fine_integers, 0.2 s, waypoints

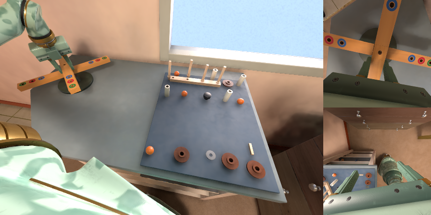R 389 -362 257, 0 0 -100, -84 -54 0, 110. L 375 634 101, 8 14 -99, 91 -42 1, 34. Base. Head 30 52. Camera 172 38 431, 53 31 -79, 50 -87 0
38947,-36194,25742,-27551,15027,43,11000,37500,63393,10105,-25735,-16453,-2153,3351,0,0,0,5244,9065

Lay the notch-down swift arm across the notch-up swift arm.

38963,-36213,25728,-27551,15026,46,11000,37542,63401,9657,-25725,-16449,-2162,2064,-5,0,-1,5236,9065
